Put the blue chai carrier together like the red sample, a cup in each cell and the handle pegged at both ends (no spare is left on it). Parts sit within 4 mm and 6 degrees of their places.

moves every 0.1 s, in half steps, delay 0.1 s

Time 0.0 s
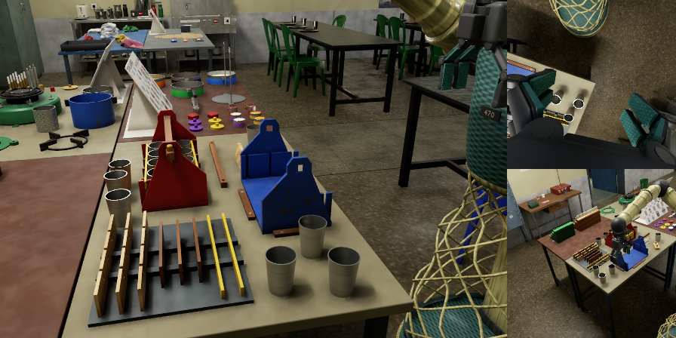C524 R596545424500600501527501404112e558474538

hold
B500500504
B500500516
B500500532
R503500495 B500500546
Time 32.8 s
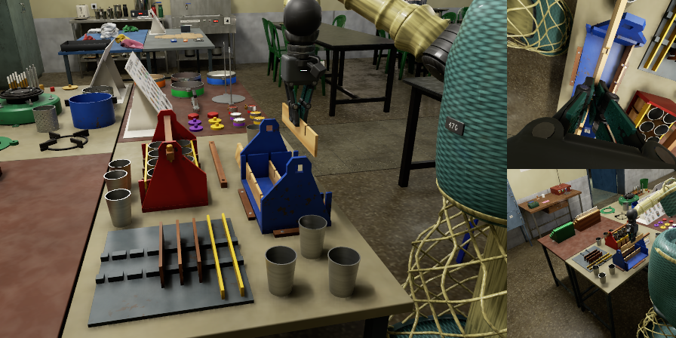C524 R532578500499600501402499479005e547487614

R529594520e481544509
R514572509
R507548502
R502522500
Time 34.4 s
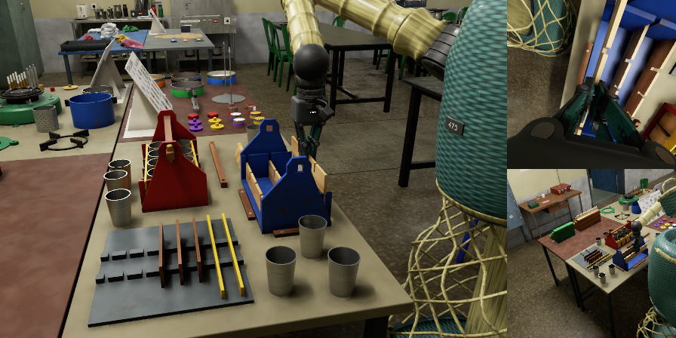C524 R538601505500600501402501479005e542498616

R501518498496500501500
R502524500496500501500
R500522502496500501500
R501514504
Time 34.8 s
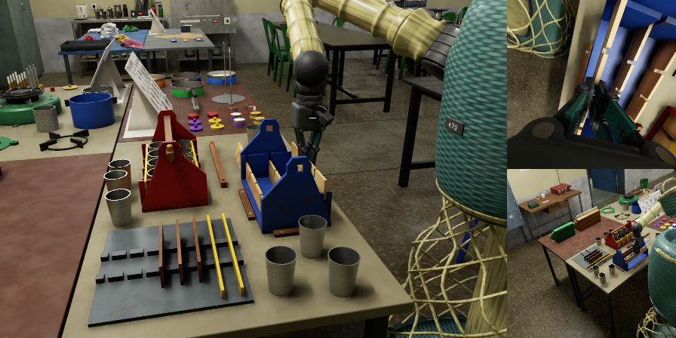C524 R538605505500600499402500479005e541500616

R499510504
R500520502502500500500
R500532500504500501500
R500546498504500501500
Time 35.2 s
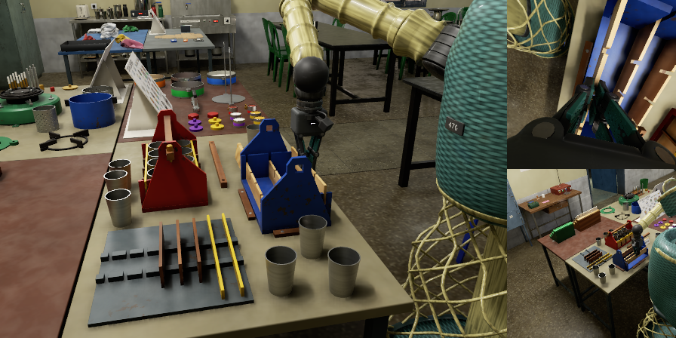C524 R538609505500600499402500479005e541502616

R500550500504500501500e474524477
R500538500
R500520502
hold
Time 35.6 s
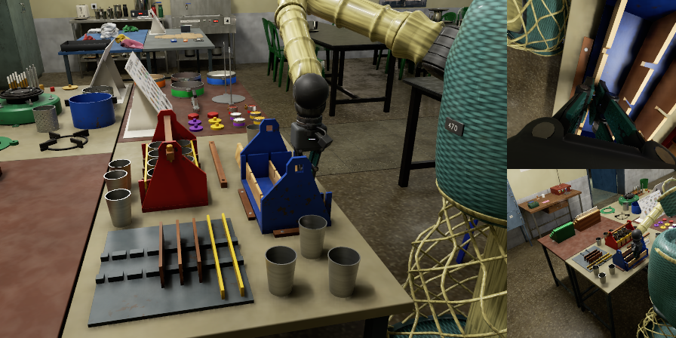C524 R538618505499600501402500479005e536506612

R500502502
hold
hold
R500500500500500500500
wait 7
R500500500500500500516
hold
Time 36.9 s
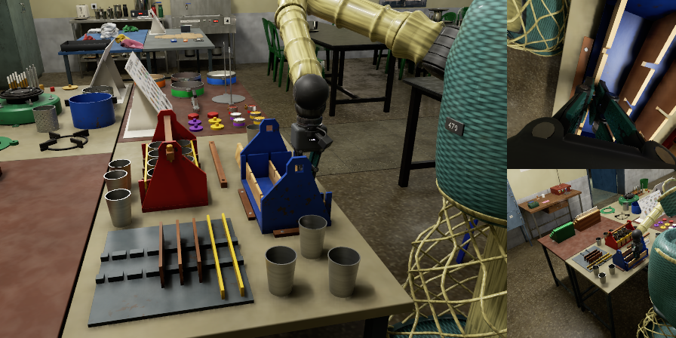C524 R538619505499600501402499479005e536506612

hold
hold
R501494498
R500480500
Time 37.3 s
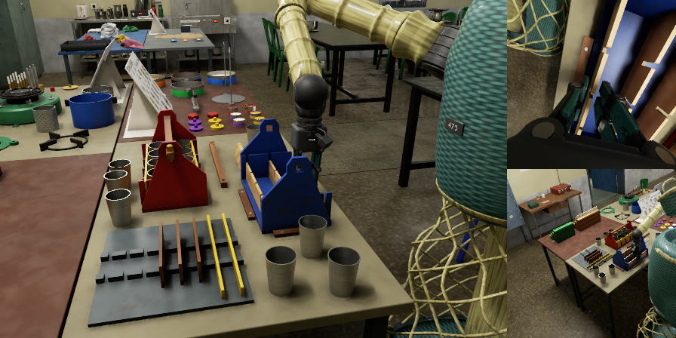C524 R538619505499600501402499479022e536507612

R500460500
R497432495
R486414485
R466414461
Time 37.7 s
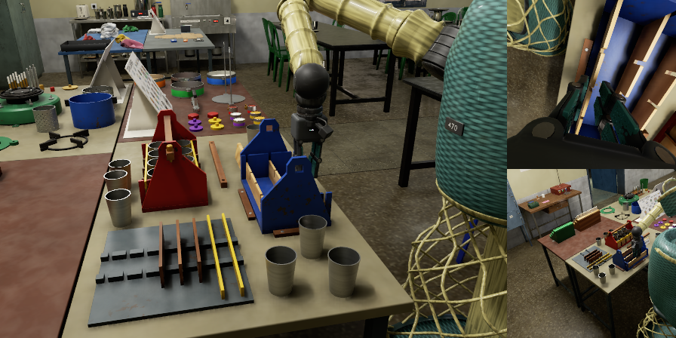C524 R537610505499600501402499479022e539502614

R446428439e483458448
R432446422e466470428
R426464417e458480420
R424478414e457484414
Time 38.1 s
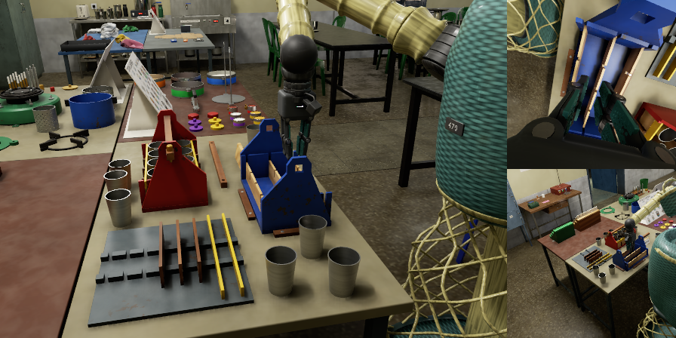C524 R526594493499600501402499479022e537493604

R421488412500500500500e456494410
R421496412
R421498412
R421502412
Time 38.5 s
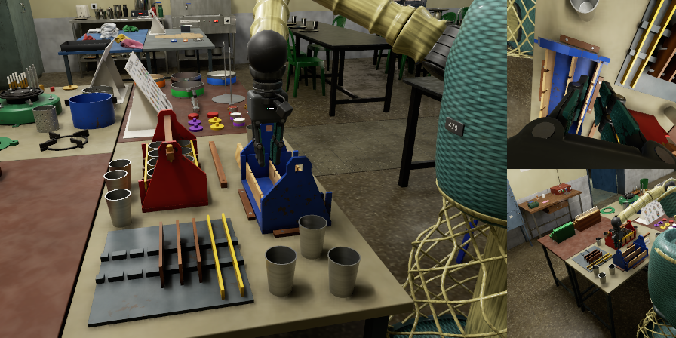C524 R509590474500600502402501479022e527491585

R421506412
R421512412
R422520414
R425534417
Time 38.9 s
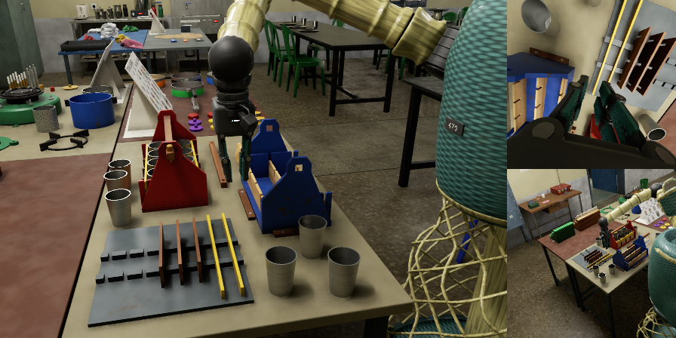C524 R492591455501600502402501479022e519494564

R430548422
R444562439
R461568458
R478558478
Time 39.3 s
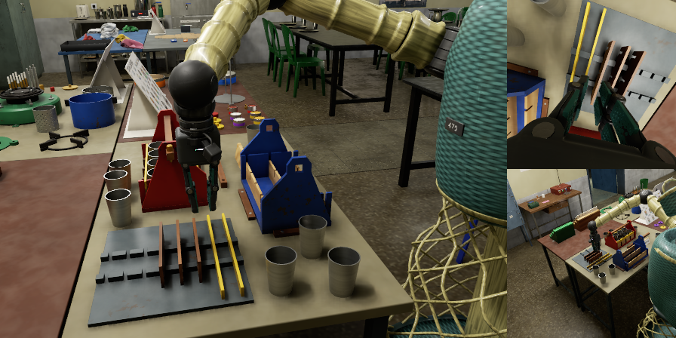C524 R477601438501600502402501479022e512503545

R492542494
R498522500
hold
R502500500
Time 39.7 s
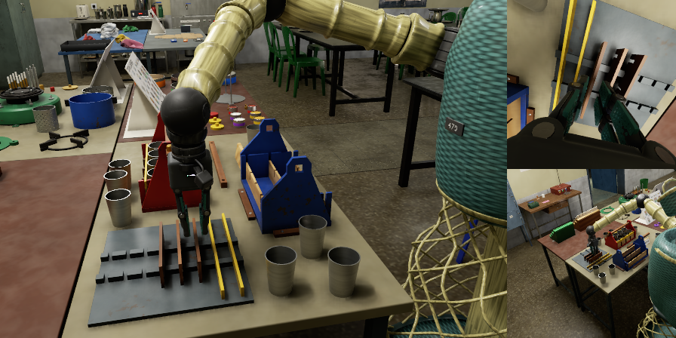C524 R474610435500600502402500479022e510509541

hold
hold
R500502500
R500518500
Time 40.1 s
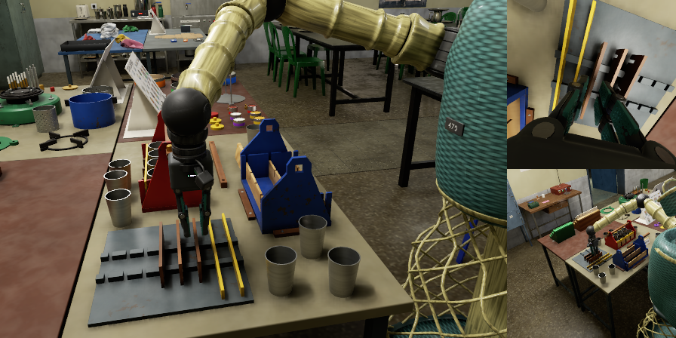C524 R474610435500600501402500479022e510509541

R500536500
R500540500
R500534500
R502518500500500500500
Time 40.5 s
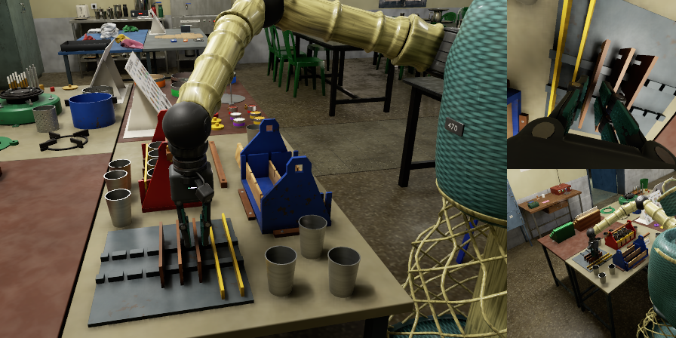C524 R474617435500600501402500479022e509512540

hold
hold
R500500500500500500478
hold
hold
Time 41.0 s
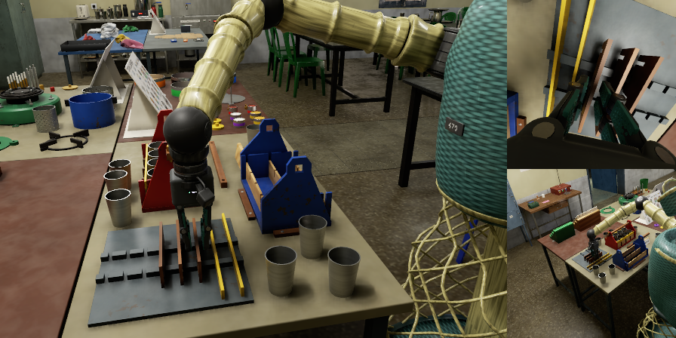C524 R474619435500600501402500479018e509514540

hold
R500496500
R500476500
R503454503500502500500
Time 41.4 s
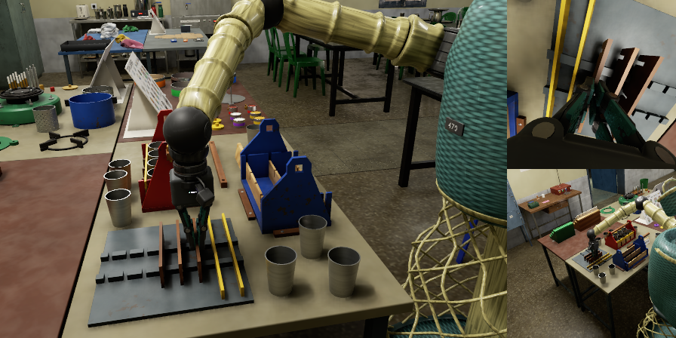C524 R474619435500600501402500479005e509514540

R514430523500512500500
R526418547500526500500
R539432577500540498500
R553460600500552498500
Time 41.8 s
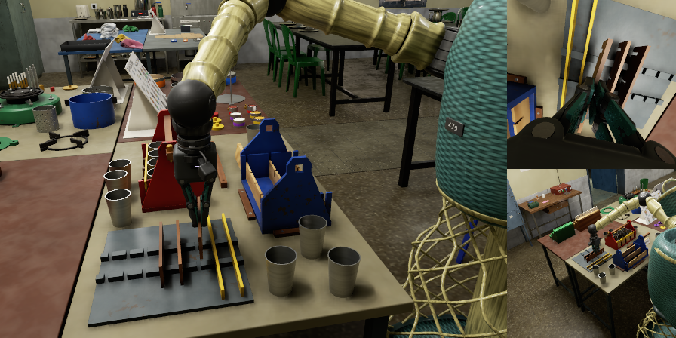C524 R477605440499600501401499489005e512504547

R558482612501560498500
R559492615501568498500
R561496615501572498500
R561498617501574498500
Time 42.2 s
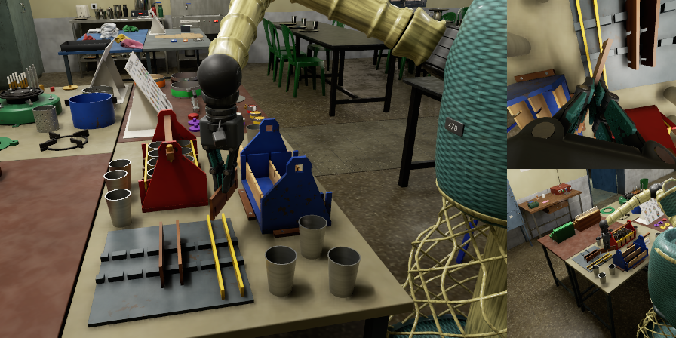C524 R489600464500600501406500533005e520493569

R561500617501574498500
R561500615500574498500
R561500615501570498500
R561500615501562498500
